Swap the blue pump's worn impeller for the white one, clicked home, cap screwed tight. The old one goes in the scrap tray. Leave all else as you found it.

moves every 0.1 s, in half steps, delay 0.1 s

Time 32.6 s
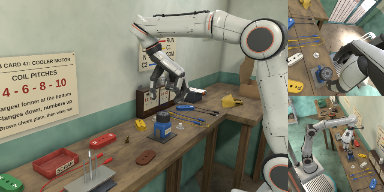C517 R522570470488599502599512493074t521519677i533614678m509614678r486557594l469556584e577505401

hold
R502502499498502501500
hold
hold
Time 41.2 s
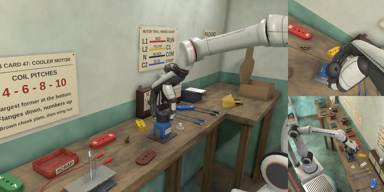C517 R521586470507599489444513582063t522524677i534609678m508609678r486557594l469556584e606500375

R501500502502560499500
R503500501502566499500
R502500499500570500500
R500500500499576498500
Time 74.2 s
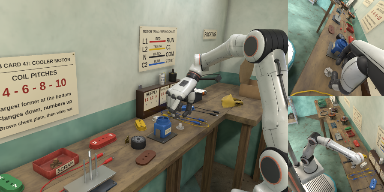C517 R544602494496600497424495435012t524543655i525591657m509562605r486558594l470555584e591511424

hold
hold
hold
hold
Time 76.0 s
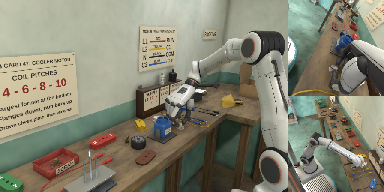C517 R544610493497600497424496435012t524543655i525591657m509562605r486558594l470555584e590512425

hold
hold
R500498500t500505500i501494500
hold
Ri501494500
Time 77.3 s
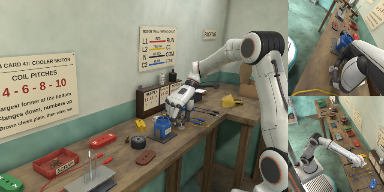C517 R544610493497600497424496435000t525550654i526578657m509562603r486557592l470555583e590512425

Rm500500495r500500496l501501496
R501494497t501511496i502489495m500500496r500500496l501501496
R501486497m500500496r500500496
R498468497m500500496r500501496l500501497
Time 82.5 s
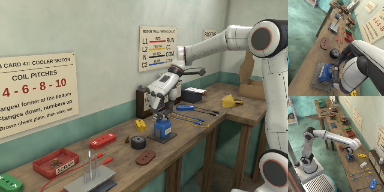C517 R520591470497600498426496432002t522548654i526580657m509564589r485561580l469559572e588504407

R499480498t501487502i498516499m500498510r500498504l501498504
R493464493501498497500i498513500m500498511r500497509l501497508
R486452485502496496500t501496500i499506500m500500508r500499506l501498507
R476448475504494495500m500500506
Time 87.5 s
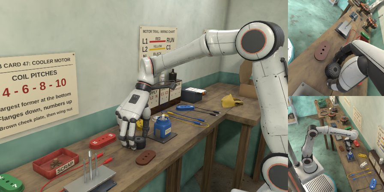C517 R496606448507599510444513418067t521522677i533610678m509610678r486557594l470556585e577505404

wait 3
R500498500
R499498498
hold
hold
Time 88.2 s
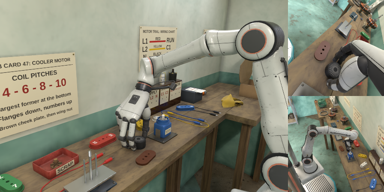C517 R495606447507599510444513418067t521522677i533610678m509610678r486557594l470556585e577505404

hold
R502500499500498500500t500505500i500495500m500495500
R503500498500496500500
Rt500505500i500495500m500495500
R502498499500498500500t500504500i500495500m500495500
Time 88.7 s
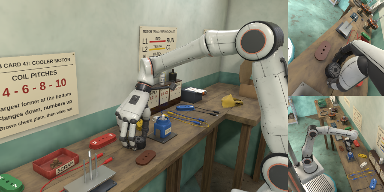C517 R496606447507599510445512417057t521527677i533605678m509605678r486557594l470556585e577505404

R501498502500496500500t500504500i500495500m500495500
Rt500500499i500495500m500495500
R502500499500496500500t500508499i500497499m500497499r500500499l500500499
Rt502525495i499490498m500490497r500500496l500500497
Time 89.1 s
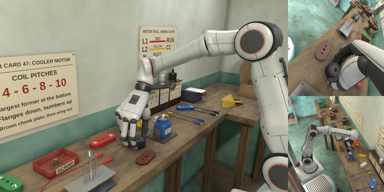C517 R496606447507599511448512416052t521528677i534601678m509602678r486557594l470556584e576506404

R502500499500498500500t504541489i498483496m500484494l501500496
R502498499500496500500t504544487i498480495m499481493r500500496l501501496
Rt504543486i497477494m499478492r500500496l501501496
R502498499500498500500t504542487i497477494r500500496l501501496
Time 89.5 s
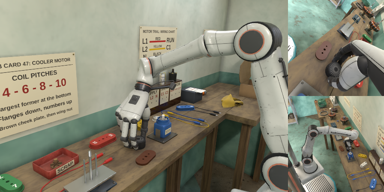C517 R496606447506599511449512415049t521531676i534601678m508602678r486557589l470556580e576506404

R502488499500498500500r500501496
R503474501r500501496l500501497
R508448505
R515426512r500501496l500501497
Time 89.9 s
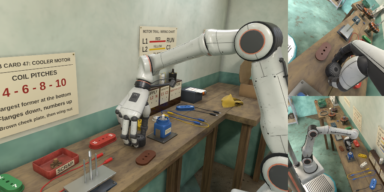C517 R497598448506599511450512414049t521531676i534601678m508601678r486558584l470558576e577505403

R530412524
R543412537500498500500r499501497l500501497
R559426550499494498500
R571444561499492498500r499502498l500501499
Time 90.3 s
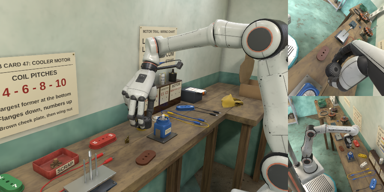C517 R505582455505599511452512413049t521531676i534601678m508601678r486558581l469559573e581504403

R576468565501488497500
R574486562501486497500
R558500548500488496500
R537506531500492496500
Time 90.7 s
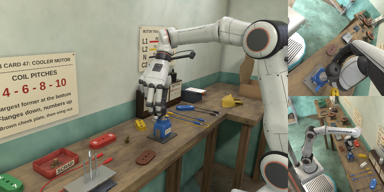C517 R519578468503599511460511409049t521531676i534601678m508601678r485560580l469559572e583505407

R517506515
hold
hold
hold
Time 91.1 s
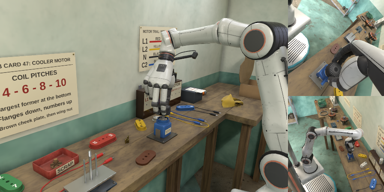C517 R521579470505599511461512409049t521531676i534601678m508601678r485560580l469559572e583505409

hold
R502506499
R502514499498500501500
R503520501
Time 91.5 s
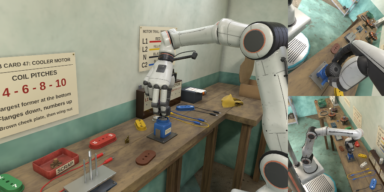C517 R521580470505599511461512408049t521531676i534601678m508601678r485560580l469559572e583506409

R503524501497500502500
R502524499
R502518499
R502512499
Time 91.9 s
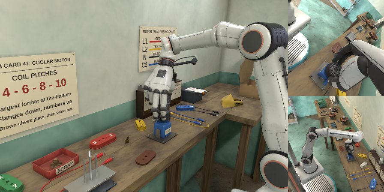C517 R521586470504600509461510408049t520531676i534601678m508601678r485560580l469559572e582506410

R502508499
hold
hold
R500508500500522500500t506543486r500502499
R500508500500548500500
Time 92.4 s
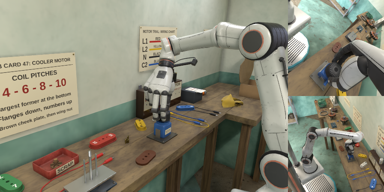C517 R521586470505600509455510411049t521531676i534601678m508601678r486560580l469559572e583506409

R500508500500570500500
R500506500500588500500
R500506500501592502500
R501506502502590503500
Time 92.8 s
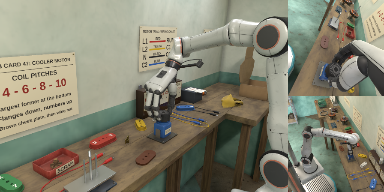C517 R521586470510599504413510451049t521531676i534600678m508601678r486561579l469559572e591502399

R503506501502588503500
R502506499501582502500
R502506499503576501500
R502506499503570501500
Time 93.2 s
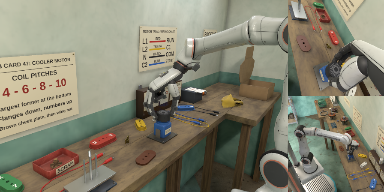C517 R521586470510599497402510517049t521531676i534601678m508601678r486561579l469559572e599499385

R502506499503564501500
R502506499503558501500
R502506499503554501500
R502506499500554500500
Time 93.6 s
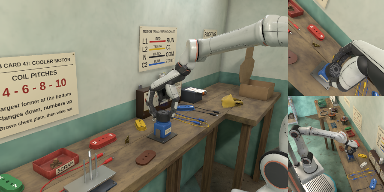C517 R521586470508600495416510553048t521531676i534601678m508601678r486561579l469559572e604500376

R502506499499556498500
R502506499502554499500
R502506499502554499500
R502506499499554498500
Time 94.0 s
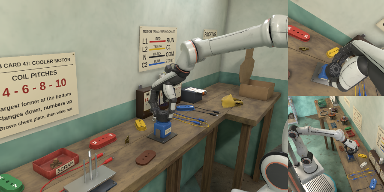C517 R521586470504600491448510585048t521531676i534601678m508601678r486561579l469559572e607500374

R502506499499556498500
R503506498501562497500
R503506498501564497500
R502506499499572498500
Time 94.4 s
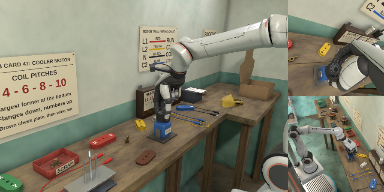C517 R521586470500600491491509599048t521531676i534601678m508601678r486561579l469559572e607500376

R503506498498584497500
R502506496498594497500
R502506496496604498500
R502506496496610498500
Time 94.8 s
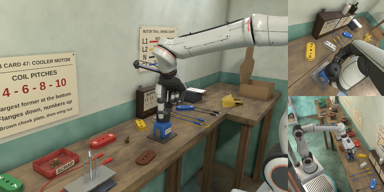C517 R521586470494600493551510585049t522531676i534601678m508601678r486561579l469559572e596500385

R502506496496610498500
R502506496496610498500
R502506496494612499500
R500504496494606499500
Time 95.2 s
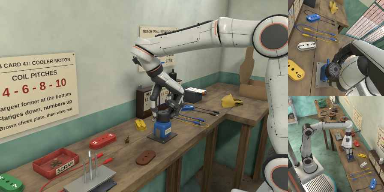C517 R521586470490600501599509510049t522531676i534601678m508601677r486561579l469559572e579504398

R500504496496584500500
R501504497496558500500
R501504497497530502500
hold
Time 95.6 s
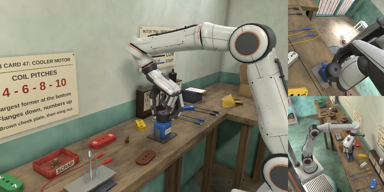C517 R521586470491600503596509475049t522531676i534601678m508601677r486561579l469559572e572507405

hold
R501502497498498501500t504539489i497479495m500481494
Rt502518496i498490498m500491497
R501504497498498501500t499500500i500501500m500500501
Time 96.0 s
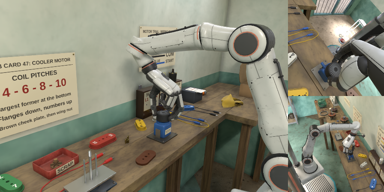C517 R521586470491600503596509475049t522531676i534601678m508601678r486561579l469559572e572507405

R501504497499494503500t500499500m500501500
R502500499500474504500t500499500i500502500m500502500
R503496501500450504500t500499500i500502500m500502500
R504496502500422504500t499497500i500503500m500504500
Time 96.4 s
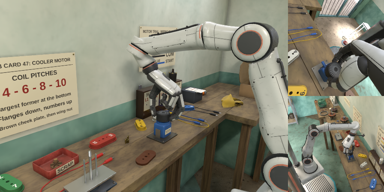C517 R521586470489599499599511502055t523527677i534604678m508604678r486561579l469559572e575505402

R504496502501402502500t499494500i500506500m500507500r500498506l501497504
R501496502503390501500t499495500m500505500r500498505l500498504
R498496501503390501500t499498500i500502500m501502500r500497509l501497508
R498496501501388502500t500501500r500500506l500499505
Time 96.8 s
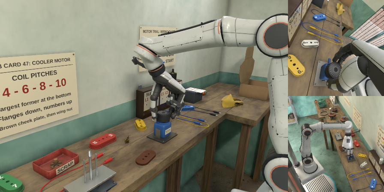C517 R521586470492599491574512566066t522522677i534609678m508609678r486559585l469557577e588501390

R498496501502390503500r500501505
R500496500504398502500t500501500r500500503l501500502
R500496500504404502500r500500503l501500502
R498498501504416502500r500499502l501500502
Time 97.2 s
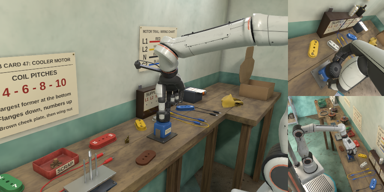C517 R521586470501599486505514599064t522524677i534609678m509609678r486559591l469556582e602499380

R498496501503430505500r500499502l500500502
R500496500502438503500l501500502
R500496500502440503500r500499501
R500498500502440503500r500499501
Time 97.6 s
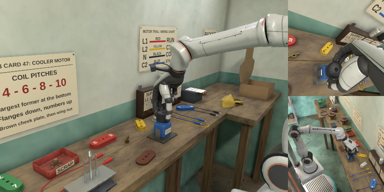C517 R521586470507599489451513586064t522524677i534609678m509609678r486558593l470556584e606500376

R500498500501442502500
R500498500501444502500
R500498500499444503500
R500498500499442503500
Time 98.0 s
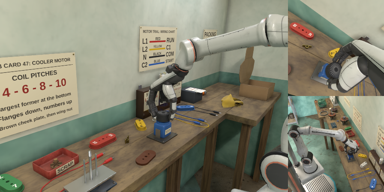C517 R521586470511599494419512558064t522524677i534609678m509609678r486557594l470556584e604500376

R500498500498442501500
R499500498498440501500
R499498498498438501500
R501498497498432501500
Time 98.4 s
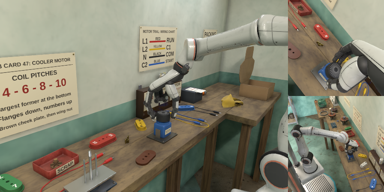C517 R521586470512599498403513521064t522524677i534609678m509609678r486557594l470556584e600499383

R501500497498428501500
R501500497498424501500
R502500499499418498500
R502500499499414498500
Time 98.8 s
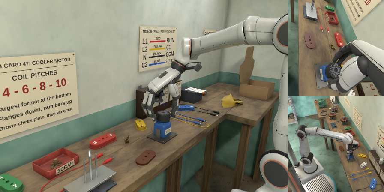C517 R521586470511599507411513457064t522524677i534609678m509609678r486557594l470556584e593501394

R501500497496424498500
R501498497496440498500t500502500i500498500m500498500
R502498499497464499500t500505500i500495500m500495500
hold
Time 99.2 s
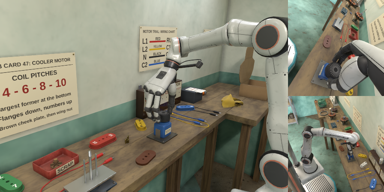C517 R521586470507599510433512427058t522527677i534605678m509606678r486557594l470556584e587503403

R502500499498496497500t500504500i500495500m500495500
Rt500499500i500495500m500495500
Ri499500500m500495500
Rt500505499i499497499m500498499
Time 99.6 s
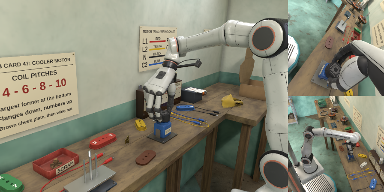C517 R521586470508599509434512426054t522526677i534602678m509602678r486557594l470556584e587503404

R502498499500520500500t501523496i499490498m499491497r500501497l500500498
R501498502500544500500t503538491i498481496m499484494r500500496l500500496
R501498502501566502500t504543487i498479495m499480493r500500496l501500496
R500498500501584502500t504543487i497477495m499479493r500500496l501501496
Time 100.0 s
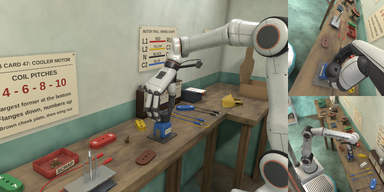C517 R521586470511599506416513448049t521530676i534601678m509601677r486557590l470556581e590502399

R500496500501588502500i497477494r500500496l501501496
R500496500501584502500m500479493r500500496
R501498502501576502500r500501496l500501497
R501496502503572501500r500501496l500501497
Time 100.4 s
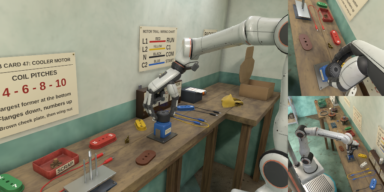C517 R521587470513599498401513507049t521530677i534601678m509600677r486557585l470557577e597500387

R500496500503566501500
R502496499503562501500r499501497l500501497
R502496499503560501500
R502496499503558501500r499502498l500501498
